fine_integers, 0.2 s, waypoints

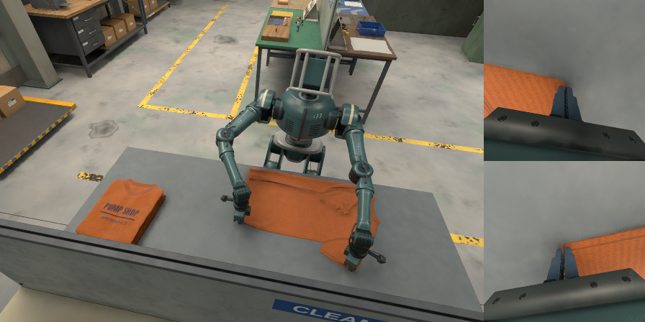R 580 -183 814, 0 0 -100, -99 -11 0, 4. L 657 334 815, 6 12 -99, 90 -44 0, 3. Base. Camera 1262 -5 1906, -69 -19 -70, -29 96 3
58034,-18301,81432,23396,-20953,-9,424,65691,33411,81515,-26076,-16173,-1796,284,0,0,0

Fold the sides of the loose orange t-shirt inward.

58070,-18311,81082,23407,-20954,4,44,65642,33410,81217,-26035,-16227,-1776,0,-23,-4,1
